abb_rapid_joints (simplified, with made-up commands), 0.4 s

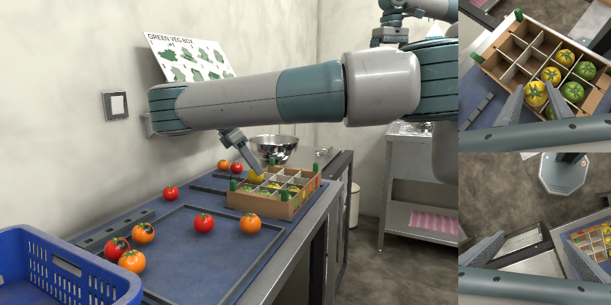R joints 124 49 -93 112 -61 102 -114, 490 -255 380, 0 0 -100, 0 100 0, 128. L joints 84 49 -89 91 -65 73 -68, 614 209 106, -14 -50 -85, -97 26 1, 46. Torso joints 773. Base. Camera -190 709 405, 87 -43 -24, -45 -89 -5
T_ROB_R: MoveAbsJ [123.7,49.0,-93.2,112.4,-60.8,101.8,-114.1], v10, fine, tool0;
T_ROB_R: g_MoveTo 128.0;
T_ROB_L: MoveAbsJ [83.6,48.8,-89.1,91.0,-65.4,73.0,-67.9], v10, fine, tool0;
T_ROB_L: g_MoveTo 46.0;
Set_torso [773.0];
Set_base [0.0,0.0,0.0];

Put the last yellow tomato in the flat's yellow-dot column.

T_ROB_R: MoveAbsJ [123.8,48.9,-93.1,112.3,-60.7,101.9,-114.1], v10, fine, tool0;
T_ROB_L: MoveAbsJ [82.1,48.5,-91.2,90.3,-66.0,70.0,-69.8], v80, fine, tool0;
T_ROB_L: g_MoveTo 44.3;
Set_torso [771.5];
Set_base [0.1,-0.1,0.0];
